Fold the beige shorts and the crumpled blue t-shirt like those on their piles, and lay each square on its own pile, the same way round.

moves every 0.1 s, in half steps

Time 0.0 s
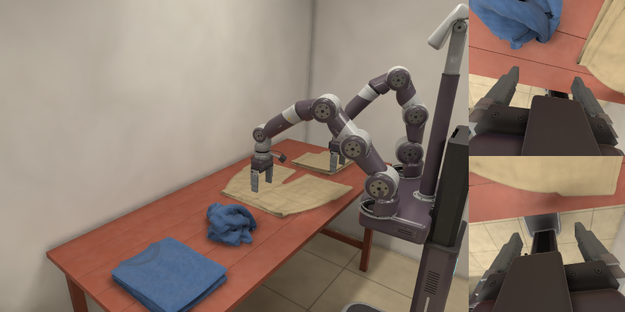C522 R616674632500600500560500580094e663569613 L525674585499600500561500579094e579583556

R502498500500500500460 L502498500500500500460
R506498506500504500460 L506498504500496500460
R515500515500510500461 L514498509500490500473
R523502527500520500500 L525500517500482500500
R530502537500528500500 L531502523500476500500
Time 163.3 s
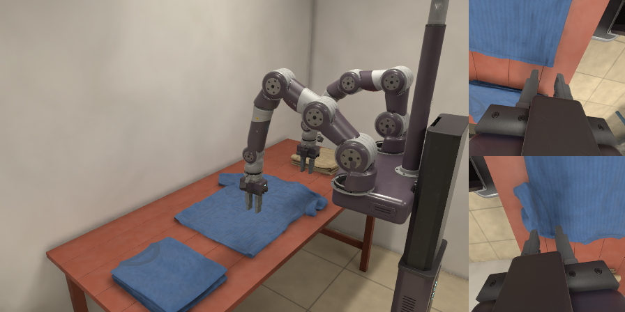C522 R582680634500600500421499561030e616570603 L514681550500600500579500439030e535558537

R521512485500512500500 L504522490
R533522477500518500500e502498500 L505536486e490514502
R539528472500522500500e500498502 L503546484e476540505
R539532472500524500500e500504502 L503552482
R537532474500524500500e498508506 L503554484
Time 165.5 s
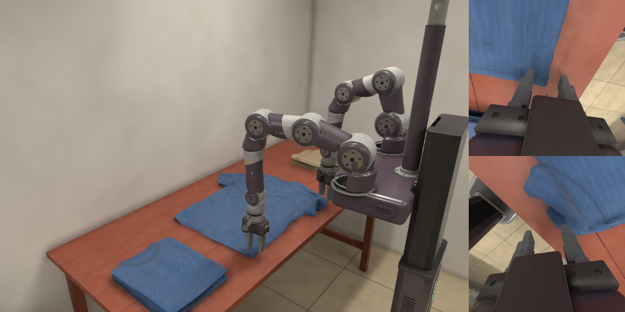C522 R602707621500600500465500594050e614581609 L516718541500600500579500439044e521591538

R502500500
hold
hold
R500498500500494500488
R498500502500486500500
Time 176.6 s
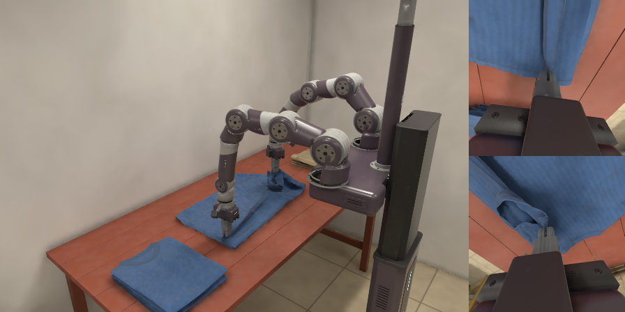C522 R547694666499600500458500591002e584585632 L488715561500600500579500439003e505591551

R475534521504512504500 L496506502
R475536519504512504500 L498506502
R477536515502512504500 L498506502
R479538515502512504500 L498506502
R481540515504512506500 L498506502
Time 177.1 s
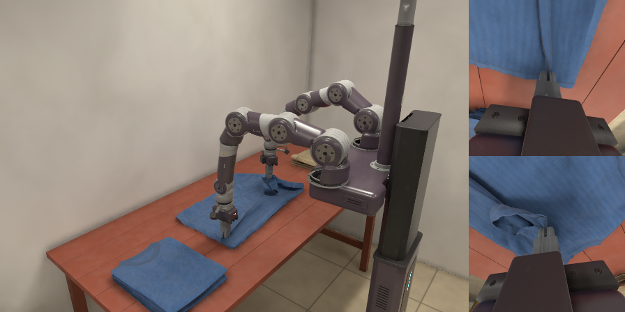C522 R540705671497600502469497595002e580598635 L487717562500600500579500439003e505593552

R482540511504512506500 L498508502
R484540509502512504500 L498508500
R484542509502512504500 L500508500
R486544507502512504500 L500508500
R490536504502510504500 L500506500
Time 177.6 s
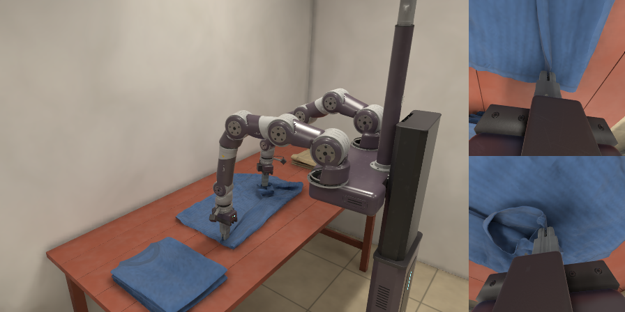C522 R536718673494600504480495598002e578612636 L486720562500600500579500439003e504596552

R494522502502506504500 L500504500
R500510500
hold
R502498498
hold
hold
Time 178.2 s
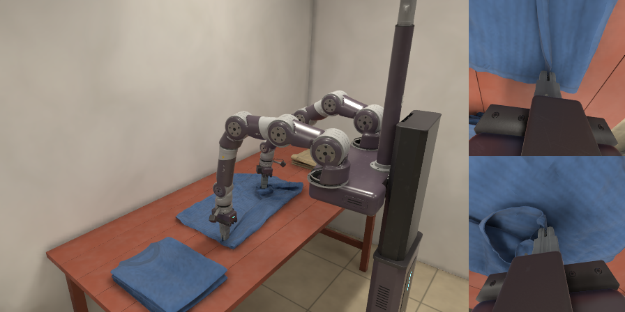C522 R535720674493600505482494598002e578615636 L486721562500600500579500439003e504597552

R502498500500502500500
hold
hold
hold
R502498498500500500521 L502498498500500500521
hold
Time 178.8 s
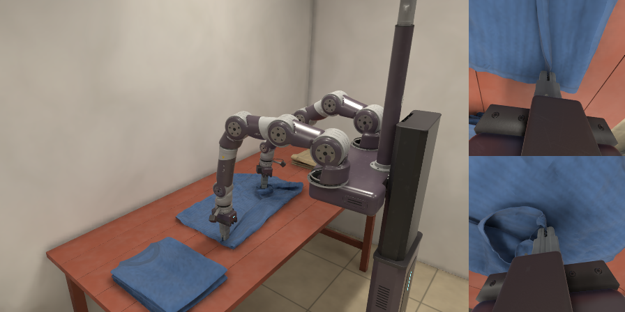C522 R535720674493600505482494598017e577615636 L486721562500600500579500439014e504597552

hold
hold
hold
hold
R504496508 L492500506
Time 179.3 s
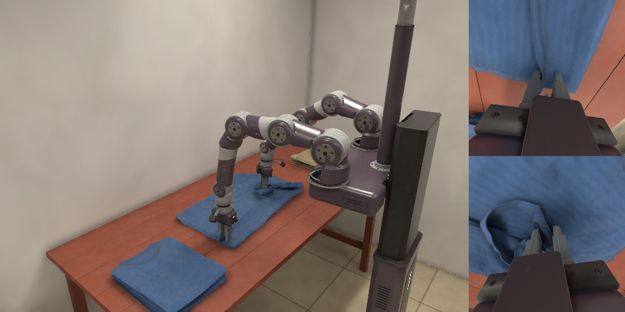C522 R535720674493600505482494598023e577615636 L486721562500600500579500439024e504597552

R505494520502498502500 L481498517
R505488532504496504500 L471490525
R505478536506494506500 L465482527502498502500
R499466528506486506500 L469472525
R493456514508478504500 L473460521500500500500
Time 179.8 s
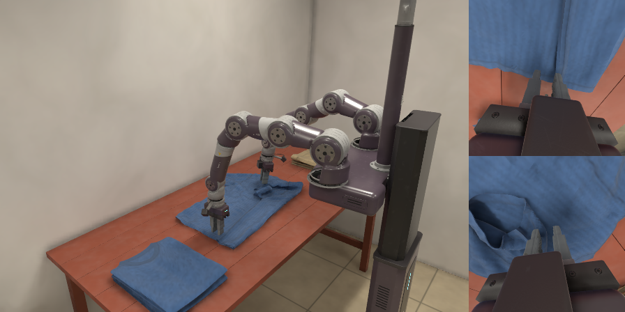C522 R535714682489599509474488596023e580613639 L477716569500600501580501439024e505597553

R486450505508476504500 L477454519
R484446497508474504500 L483450515
R484446495508474502500 L485446515
R484446495508474502500 L489448514
R482450493508470502500 L489452514
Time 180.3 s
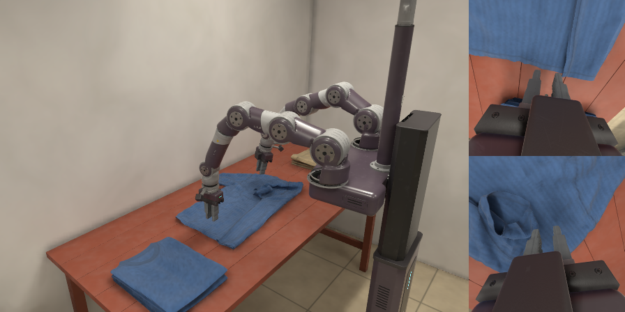C522 R530700682483598514451480585023e579600637 L472702574500600500579500439024e506588553

R482456493508468502500 L489456514
R486466493508470500500 L489466512
R486474493510470500500 L491474512
R486480493510468500500 L490478510
R488482493510468498500 L492482510
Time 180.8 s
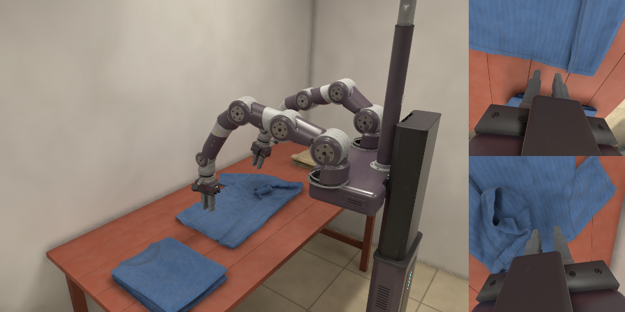C522 R526692680479596517428473564023e579594634 L469695577500600500579500439024e508584554

R490484492510468498500e500500490 L494486510e500502500
R492488492508470498500 L494488508
R494492492506474498500 L498492506
R494494494506482500500 L498496504
hold
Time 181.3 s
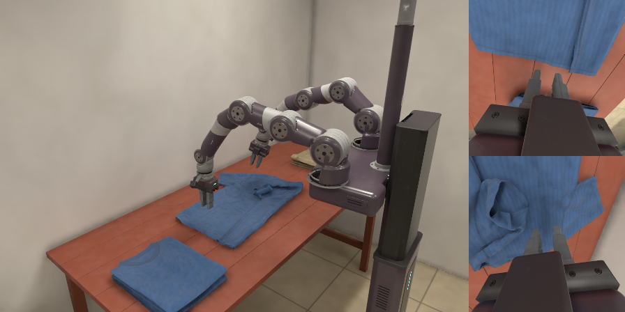C522 R523690679477596518415471544023e579592632 L467693580500600500579500439024e508584554

R502498498500498500500
hold
hold
hold
hold
R512500494500498498500
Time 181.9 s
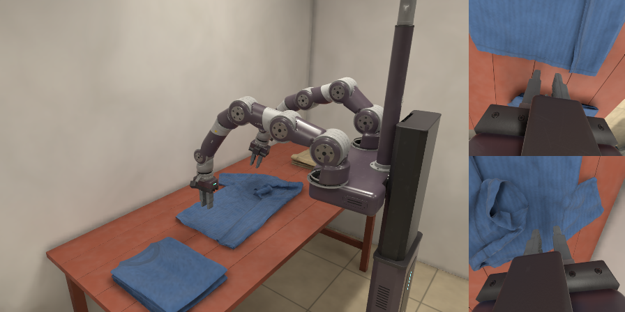C522 R523690678477596518415472543023e579592632 L467693580500600500579500439024e508584554

R525504487498496496500
R537508478496494494500
R545512474496494492500
R549516472494494488500
R549518472494492488500
